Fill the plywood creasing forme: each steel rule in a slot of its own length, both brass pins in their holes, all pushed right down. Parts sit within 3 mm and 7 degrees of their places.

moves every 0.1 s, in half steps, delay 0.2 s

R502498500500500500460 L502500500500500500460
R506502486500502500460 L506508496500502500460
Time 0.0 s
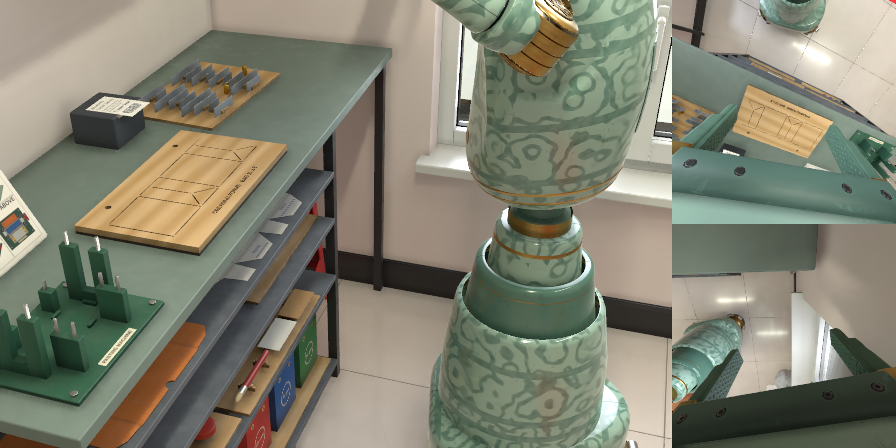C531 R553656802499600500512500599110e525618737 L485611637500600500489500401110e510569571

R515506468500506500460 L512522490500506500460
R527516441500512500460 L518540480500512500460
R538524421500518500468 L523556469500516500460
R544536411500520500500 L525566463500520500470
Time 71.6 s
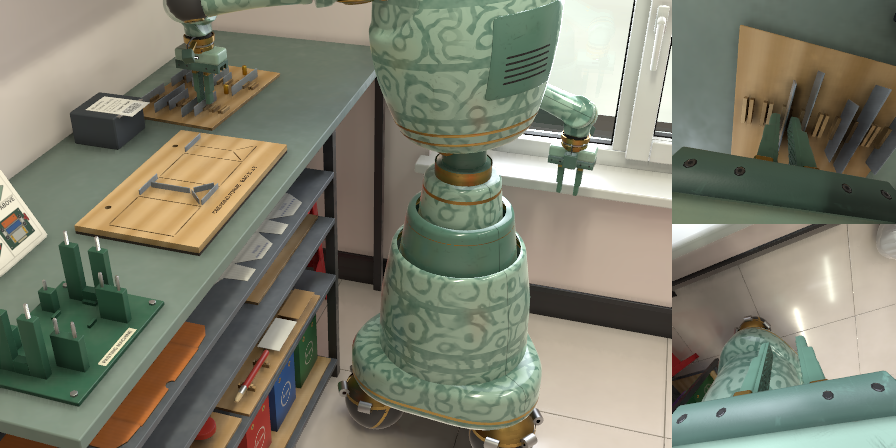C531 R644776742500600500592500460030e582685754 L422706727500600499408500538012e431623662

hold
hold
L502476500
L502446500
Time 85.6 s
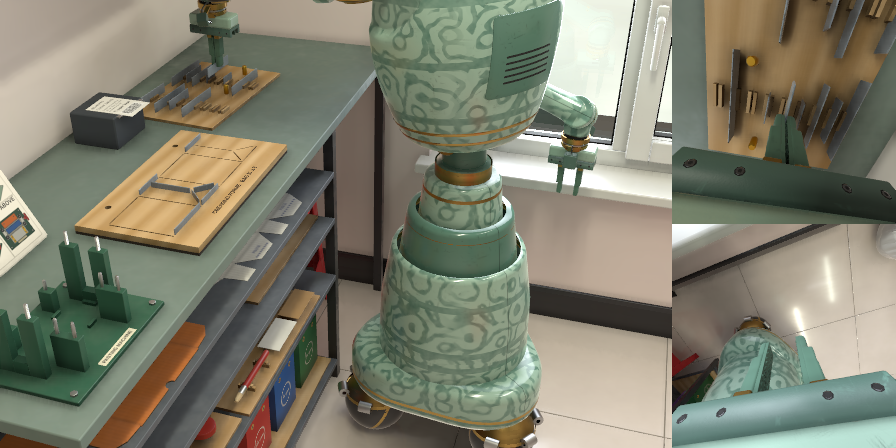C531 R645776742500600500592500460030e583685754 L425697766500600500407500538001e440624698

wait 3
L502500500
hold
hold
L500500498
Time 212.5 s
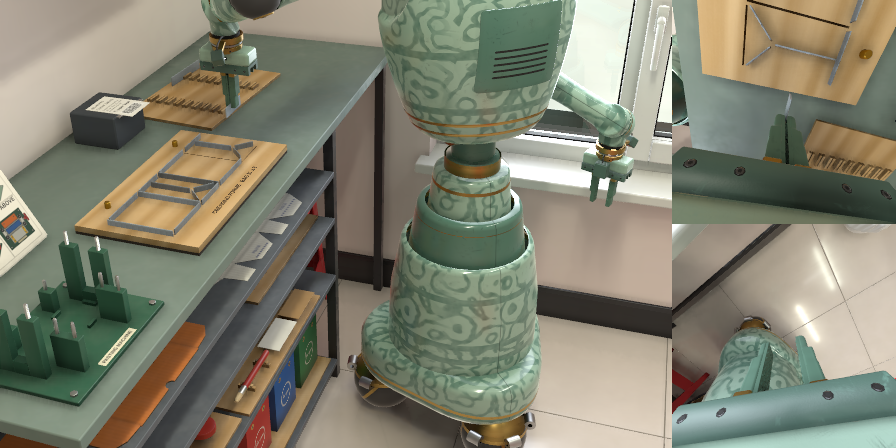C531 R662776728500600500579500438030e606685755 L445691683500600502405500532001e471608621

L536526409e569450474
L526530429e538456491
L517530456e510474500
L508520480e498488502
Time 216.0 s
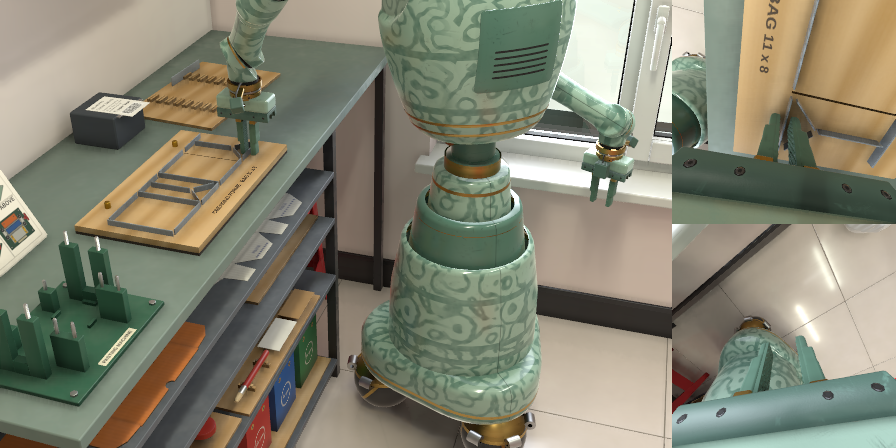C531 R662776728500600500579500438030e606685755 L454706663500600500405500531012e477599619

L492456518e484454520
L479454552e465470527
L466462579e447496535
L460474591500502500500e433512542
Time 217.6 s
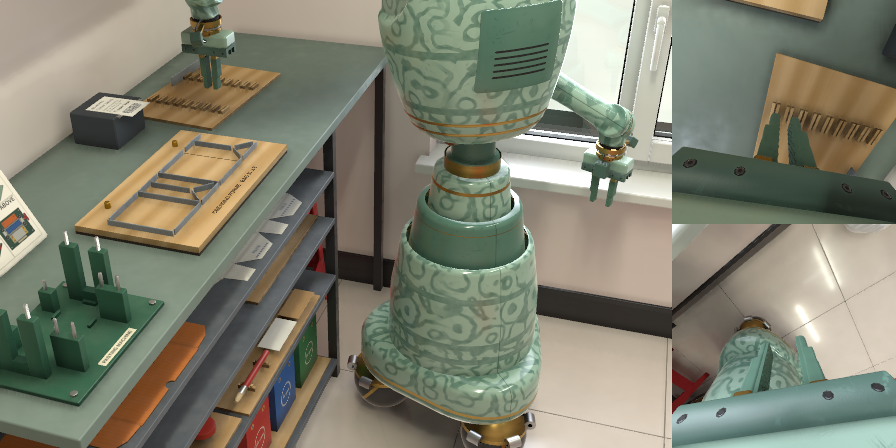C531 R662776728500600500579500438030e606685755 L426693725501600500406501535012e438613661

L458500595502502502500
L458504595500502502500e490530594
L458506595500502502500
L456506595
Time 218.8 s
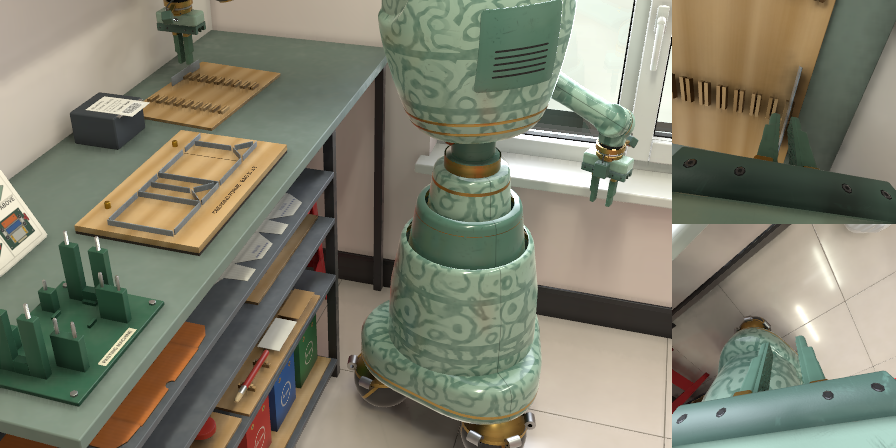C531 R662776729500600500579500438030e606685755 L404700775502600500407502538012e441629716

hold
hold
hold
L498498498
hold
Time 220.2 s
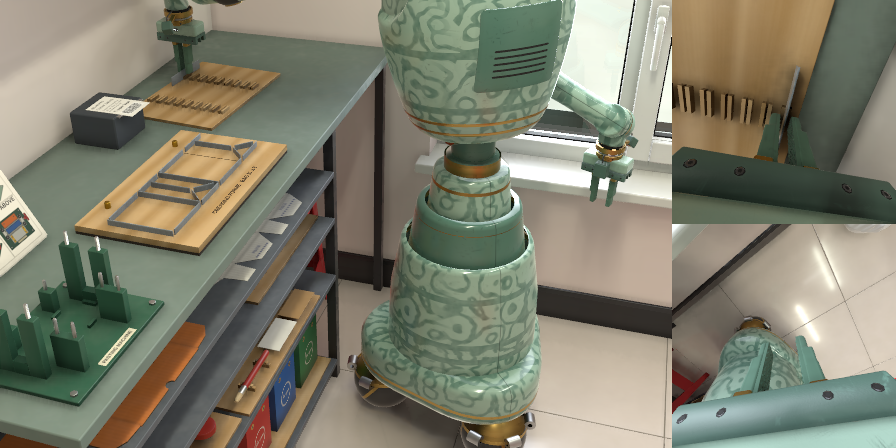C531 R662776729500600500579500438030e606685755 L403705776501600500408501539012e442632718

hold
hold
L500494500
L500468500
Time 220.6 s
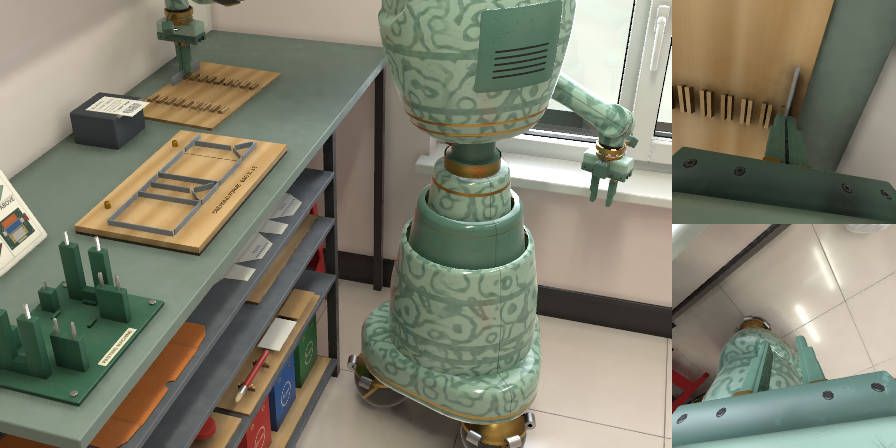C531 R662776729500600500579500438030e606685755 L403705776500600500408500539001e442632717

L500442500
L500452498
hold
L500498500
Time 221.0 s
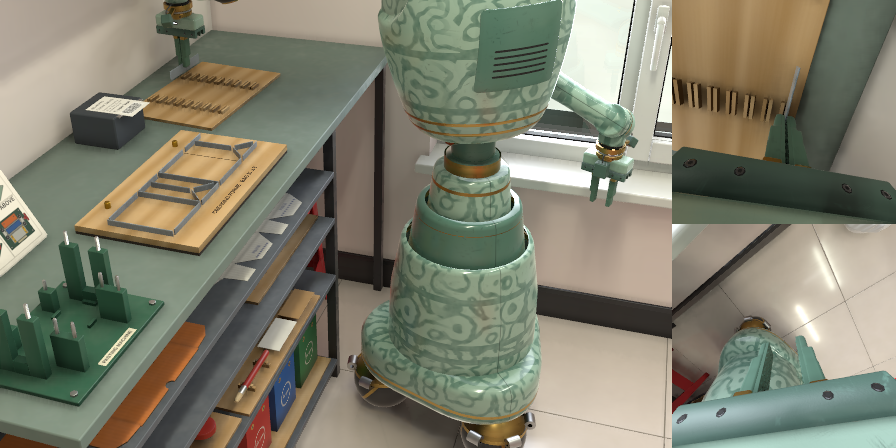C531 R662776729500600500579500438030e606685755 L403700776500600500408500539001e441630716

hold
L502498500
hold
L504488490500502500500
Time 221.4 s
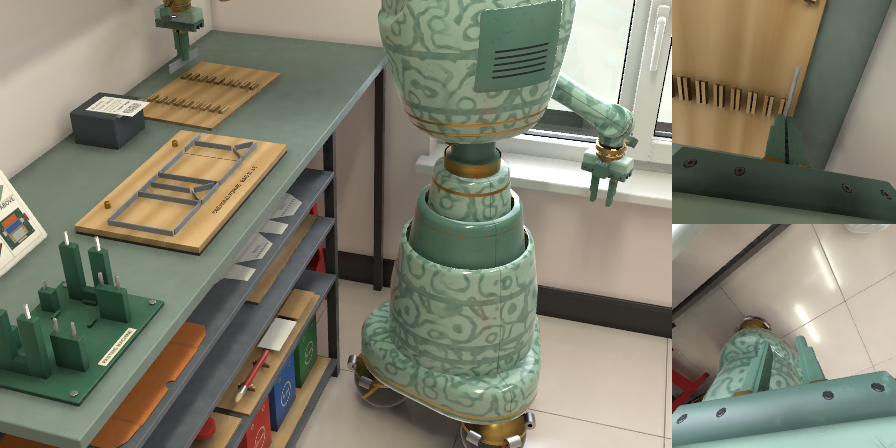C531 R662776729500600500579500438030e606685755 L403697775500600500408500539001e440629715

L507470472500508500500
L513458446500518500500e470470425
L520462418500530498500
L526474399500538498500
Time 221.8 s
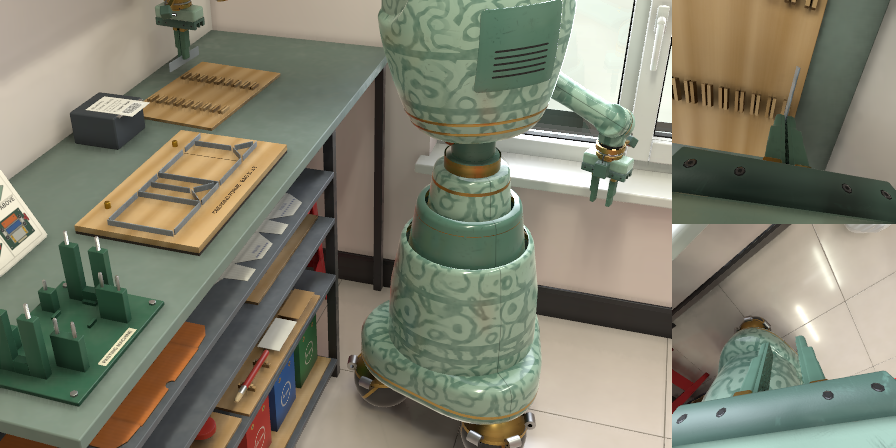C531 R662776729500600500579500438030e606685755 L404693772499600500409500542001e437626706

L528482393500540498500
L528486393500540498500
L530490393500538498500
L530494393500540498500
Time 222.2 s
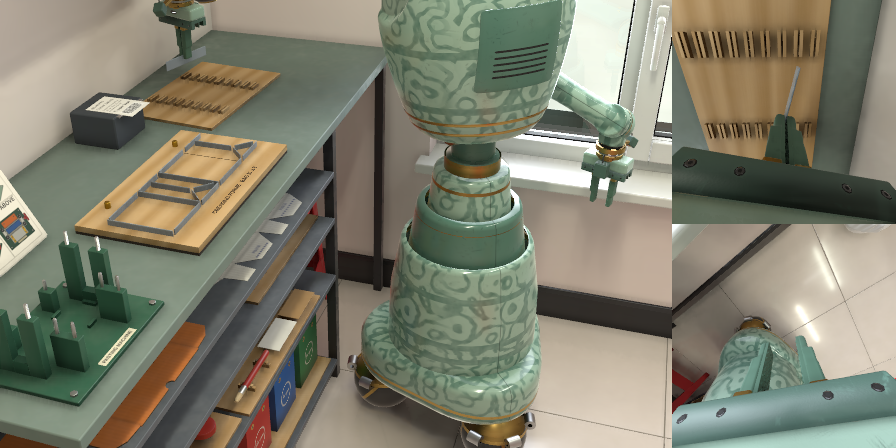C531 R662776728500600500579500438030e606685755 L409688752500600500423500564001e434620682

L527496391500540498500
L528496393500540498500
L528498393500540498500
L528500393500540498500e538458415
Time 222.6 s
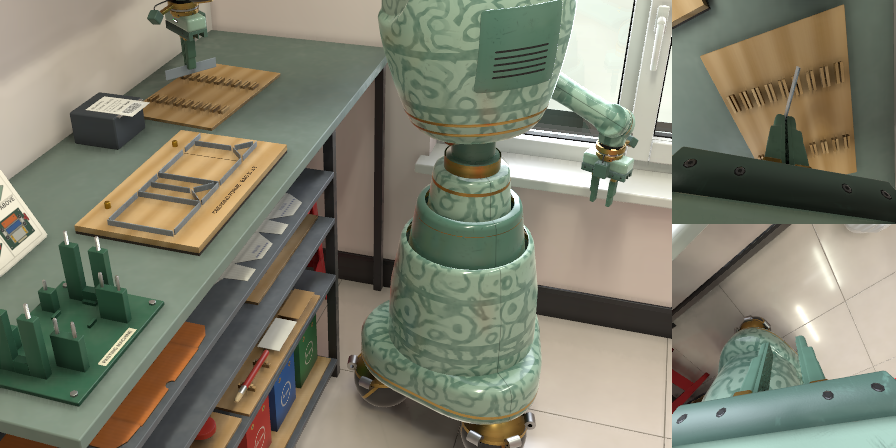C531 R662776728500600500579500438030e606685755 L416687730500600501444500583001e438612661

L528500393500540498500e544462419
L528502393500538500500e550466421
L528502395500538500500e554468427
L528504395500540498500e558472431
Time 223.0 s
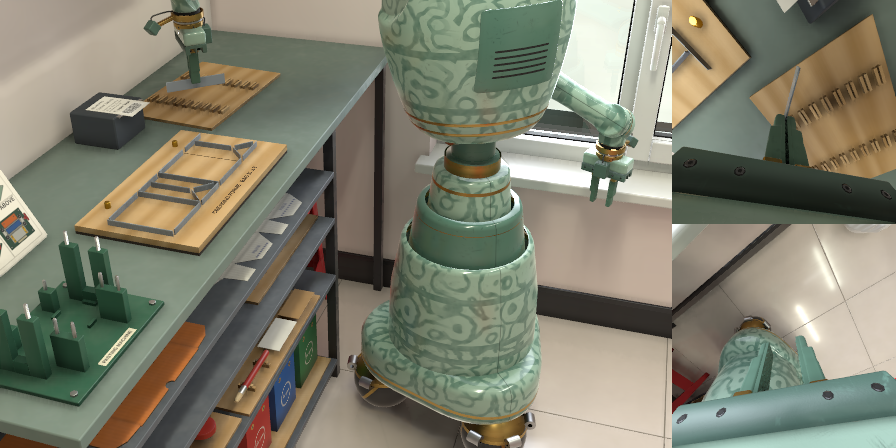C531 R662776728500600500579500438030e606685755 L421687711501600501467500594001e444605648

L528506395498540498500e562476435
L526510395498538500500e567482436
L528514395500538500500e569488442
L528520395500538498500e569496446
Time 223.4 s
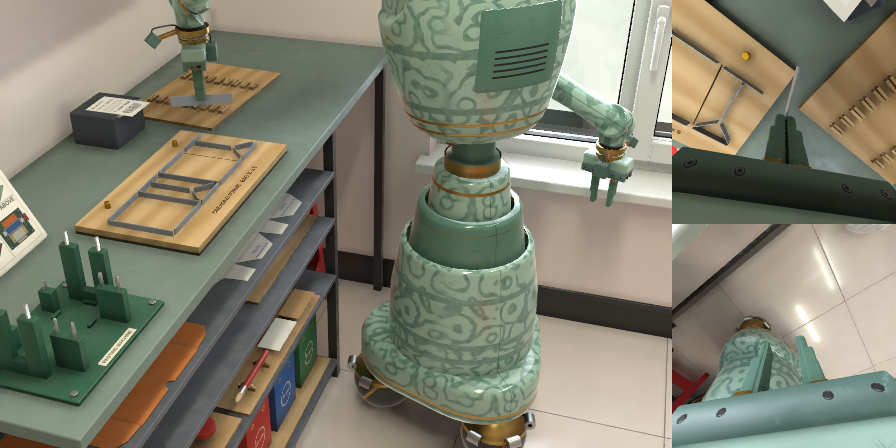C531 R662776728500600500579500438030e606685755 L428688686502600500498500600001e460598630

L528528395498540498500e567506452
L520536414498532500500
L513540444500518500500
L507532472500508500500
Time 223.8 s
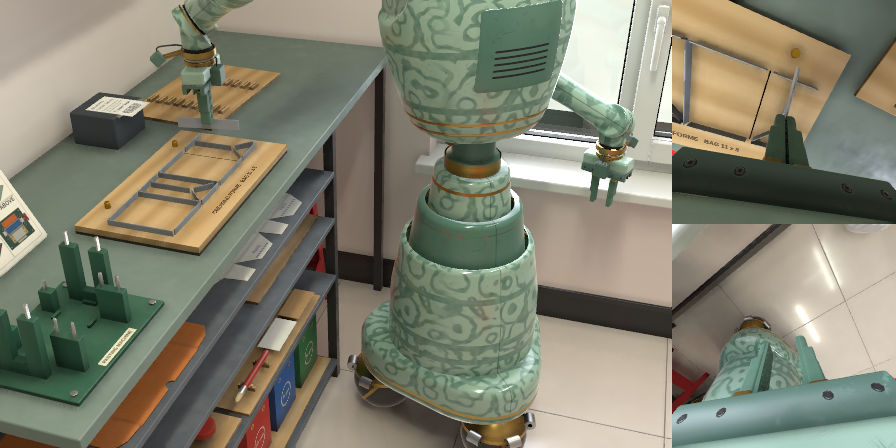C531 R662776728500600500579500438030e606685755 L434693665503600499526500597001e474599620

hold
hold
hold
hold
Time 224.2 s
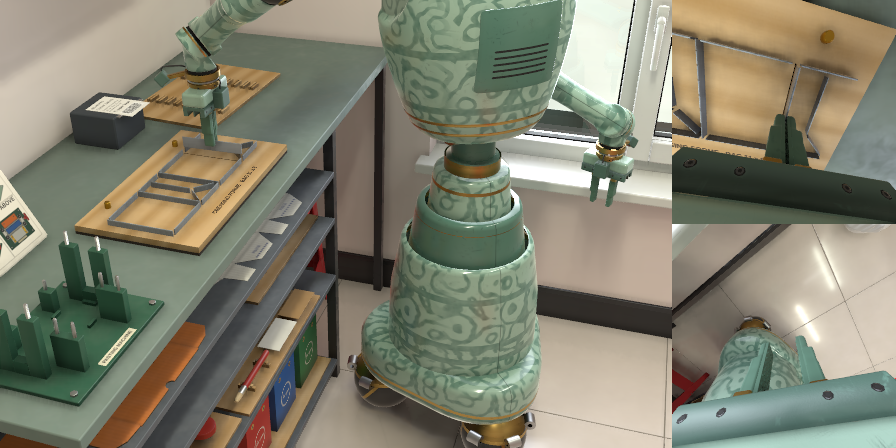C531 R662776728500600500579500438030e606685755 L435698659502600500531500595001e475601619

hold
L500500502
hold
hold
L500498500
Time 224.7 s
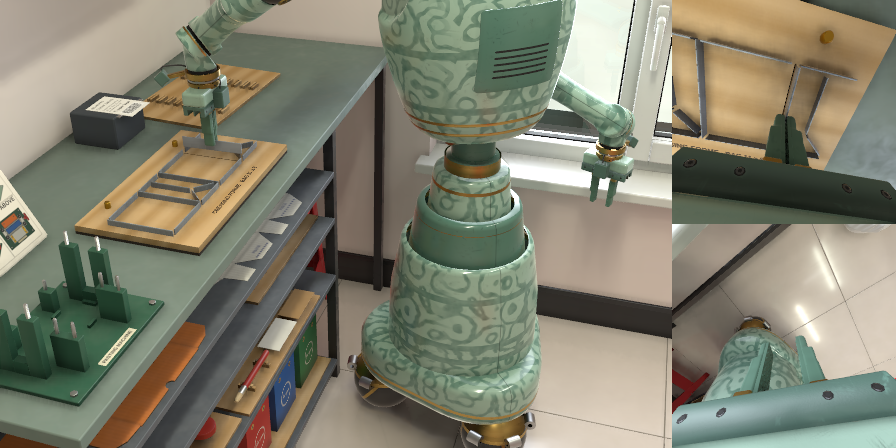C531 R662776728500600500579500438030e606685755 L435698660502600499531500595001e475601619

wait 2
L500504500
L500508500
L500512500
L500512500
L500510500
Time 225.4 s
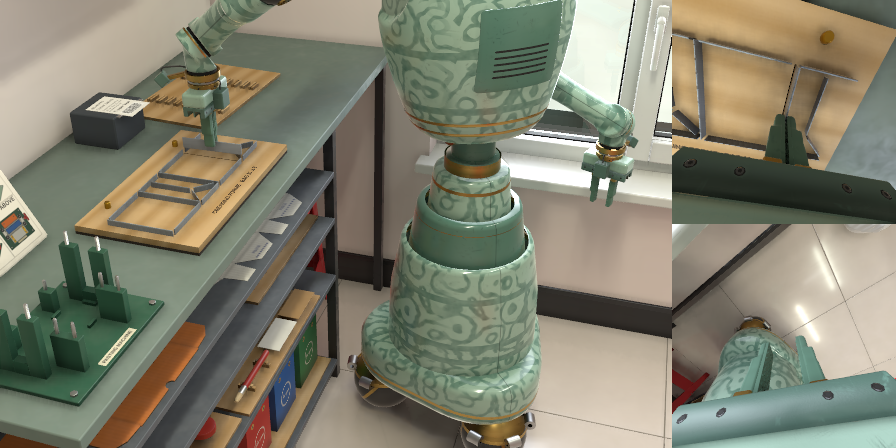C531 R662776728500600500579500438030e606685755 L435699660502600499531500595001e475601619

L500510500
L500510500498500500500
L500510500e498512500
L500512500500500502500e500512498
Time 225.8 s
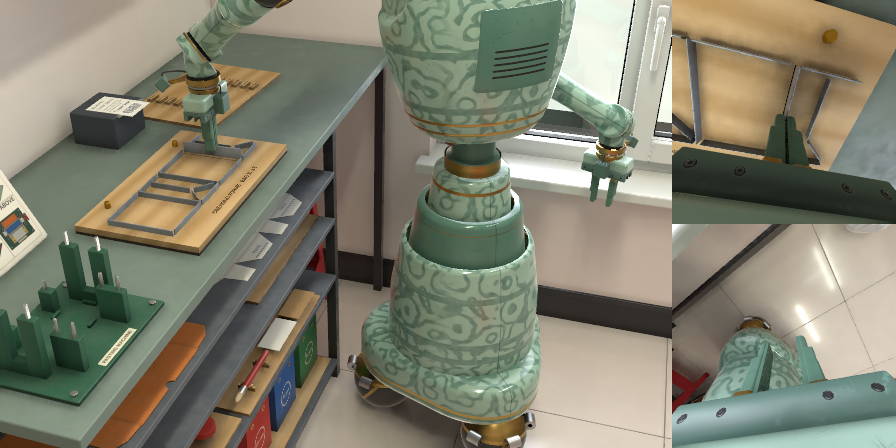C531 R662776728500600500579500438030e606685755 L435702660502600499531500595001e473603620

L500514500502500502500e502512498
L500500500500500500500
L500500500500500500500
hold
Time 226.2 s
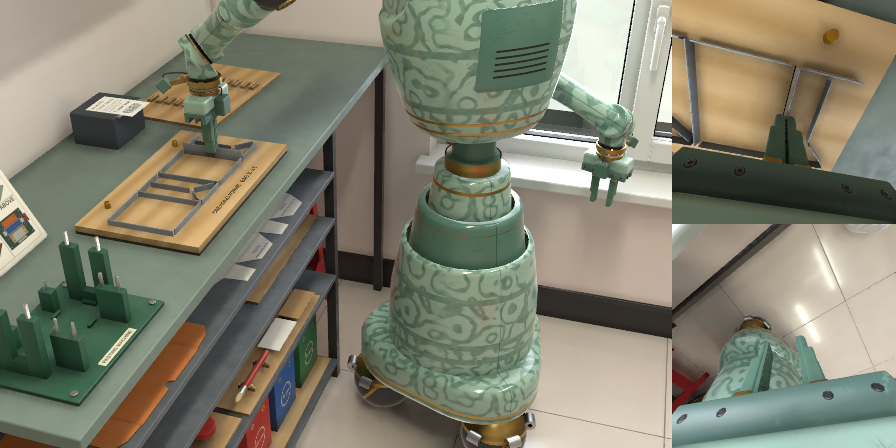C531 R663776729500600500579500438030e606684755 L435702660501600499531501595001e474604619

hold
hold
hold
L500500498
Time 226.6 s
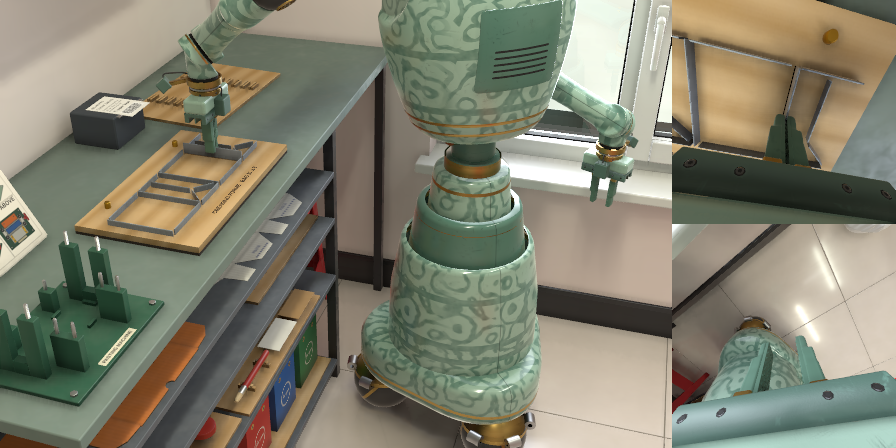C531 R662776728500600500579500438030e606685755 L435702660501600499531501595001e474603619

L502500496500500496500
L502500496500500494500
L500502498
L500506500
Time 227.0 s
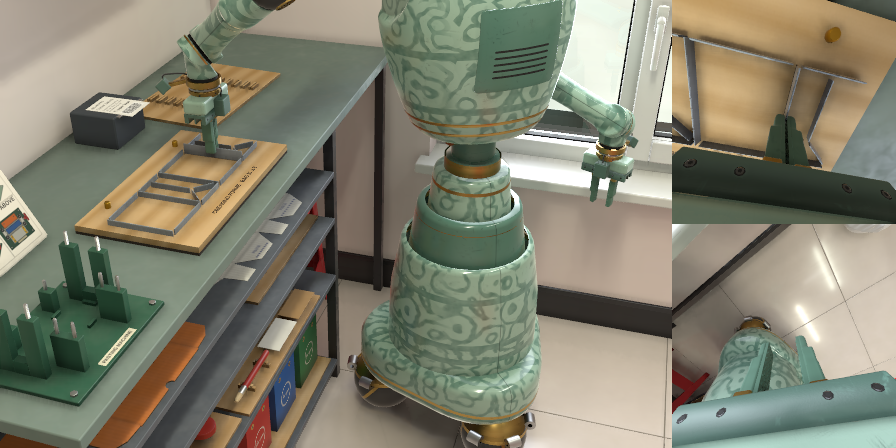C531 R662776728500600500579500438030e606685755 L435703659504600499531500595001e473603620

L500510500500500502500
L502510500500500504500
L502510500500500504500
L502510500
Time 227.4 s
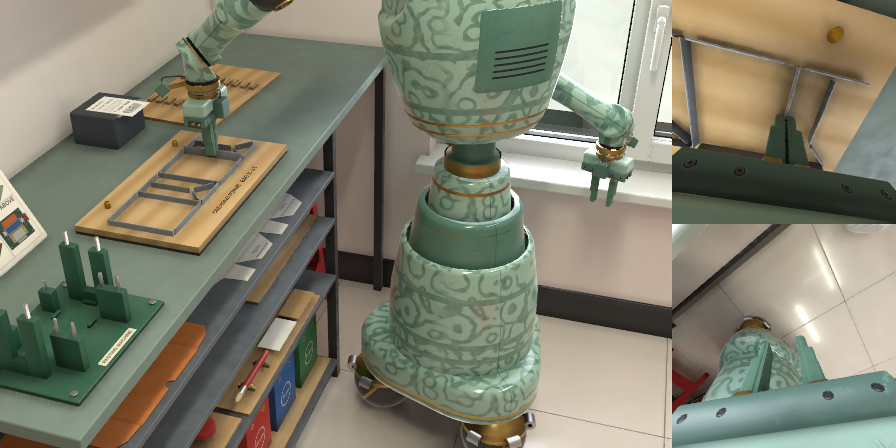C531 R662776728500600500579500438030e606685755 L435704659503600499531500595001e473604620

L502510500
hold
hold
L500500500
hold
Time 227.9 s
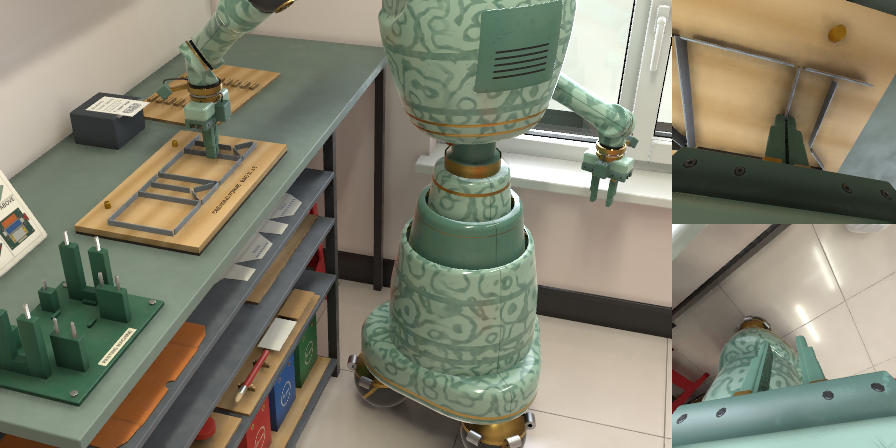C531 R662776728500600500579500438030e606685755 L435706659502600499531500595001e473605620

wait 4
L502500498500500500511
hold
hold
hold
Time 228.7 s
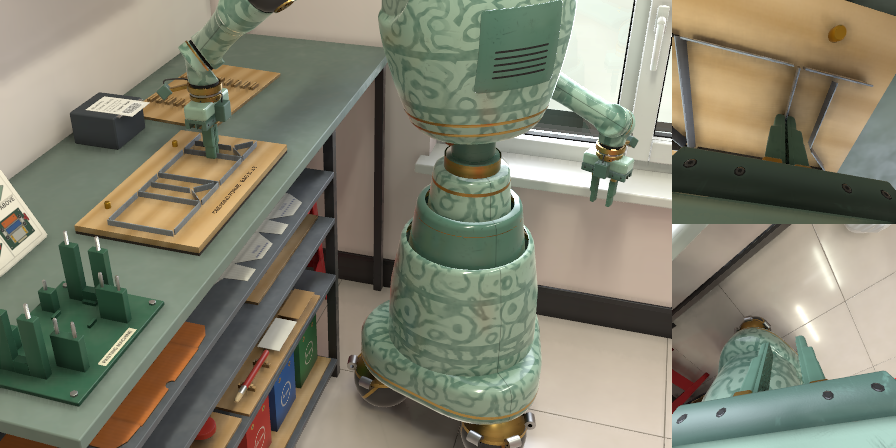C531 R662776728500600500579500438030e606685755 L435706659502600499531500595012e473605620

L500488500
L500468500
L500444500500500500518
L500424500e528460491
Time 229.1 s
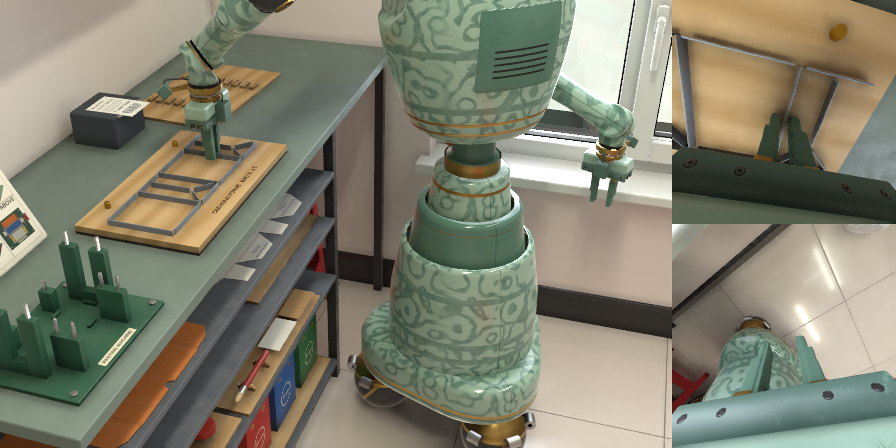C531 R662776728500600500579500438030e606685755 L435704659502600499531500595012e474603620

L500414500500500500527e534458491
L502416500
L502428500
L500446500
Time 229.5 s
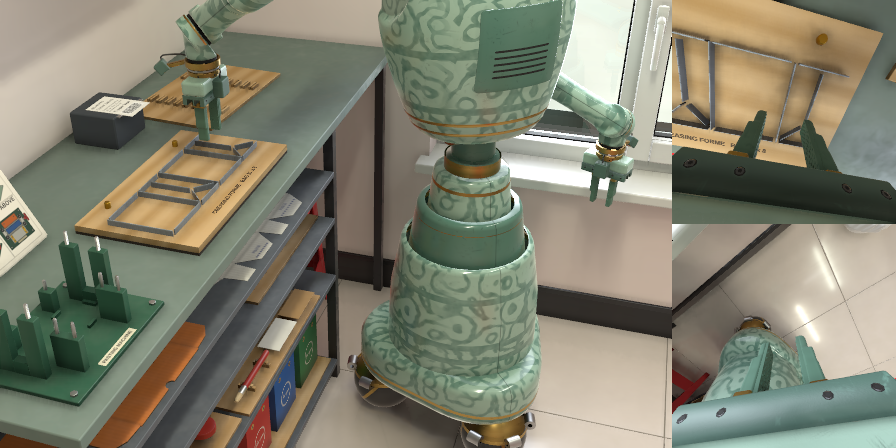C531 R662776728500600500579500438030e606685755 L435688659501600499531501595050e480594618

L500466500
L500484500
hold
hold
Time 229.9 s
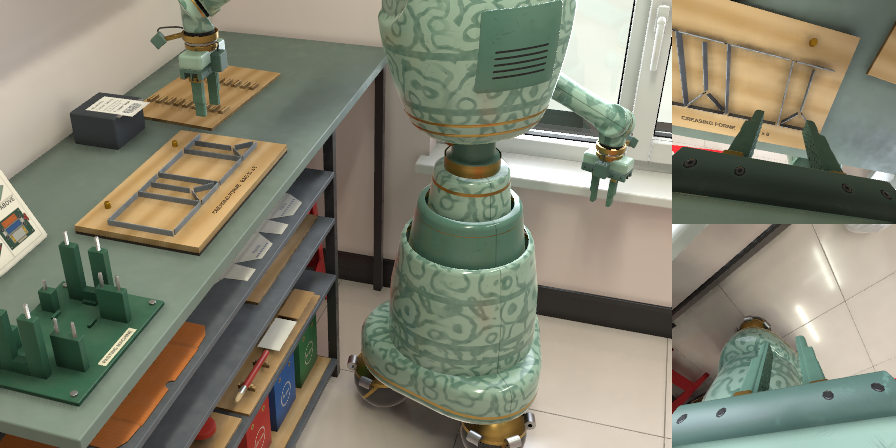C531 R662776728500600500579500438030e606685755 L435679659501600499531501595050e482589619

hold
hold
hold
hold
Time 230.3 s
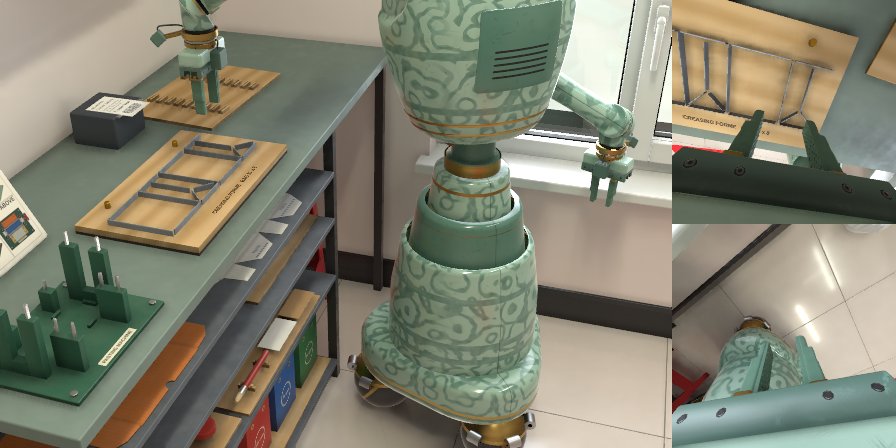C531 R662776728500600500579500438030e606685755 L435678659501600499531501595050e483589619

hold
hold
hold
hold
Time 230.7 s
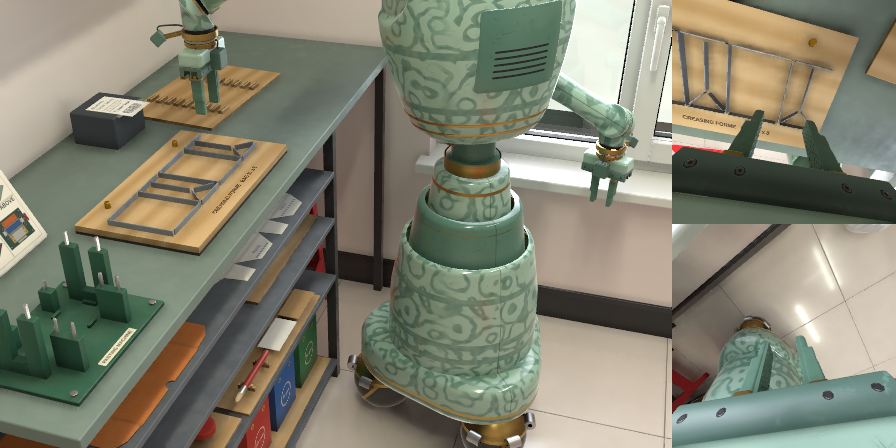C531 R662776728500600500579500438030e606685755 L435678659501600499531501595050e483589619

hold
hold
hold
hold
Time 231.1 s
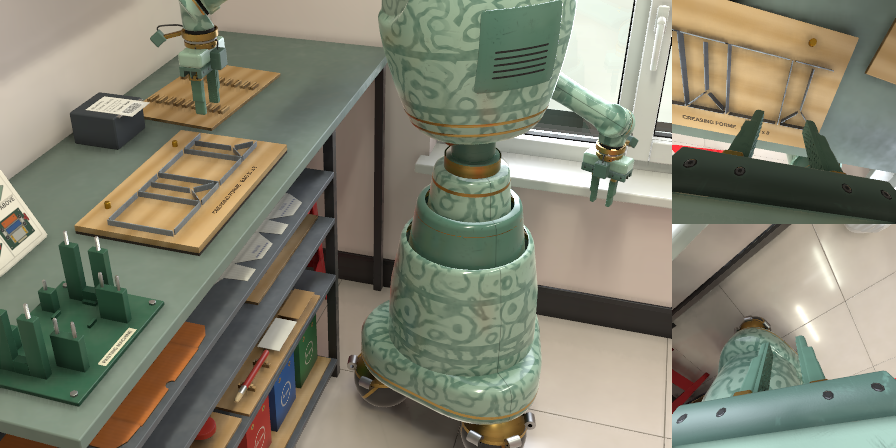C531 R662776728500600500579500438030e606685755 L435678659501600499531501595050e483589619

done
